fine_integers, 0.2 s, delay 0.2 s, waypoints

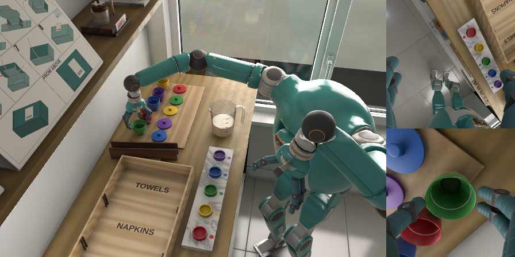R 551 -556 77, -1 -8 -100, 99 -12 0, 68, tips 0 -43 146, 12 43 146, -12 43 147. L 470 247 412, 21 -20 -96, 16 -96 23, 126, tips 0 75 145, 12 -74 147, -12 -74 147. Base. Camera 940 663 1170, -36 -65 -67, -86 51 -3
55097,-55579,7671,23156,20464,-940,6835,0,-4288,14568,1152,4259,14636,-1152,4255,14663,47041,24722,41197,28964,2712,2892,12610,0,7514,14544,1151,-7405,14655,-1152,-7405,14655,0,0,0

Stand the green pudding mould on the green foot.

55031,-55569,6704,23055,20567,-932,5993,0,-3882,14569,1152,3751,14636,-1152,3746,14662,47024,24724,41171,29000,2734,2796,12610,0,7514,14544,1151,-7405,14655,-1152,-7405,14655,9,28,-10
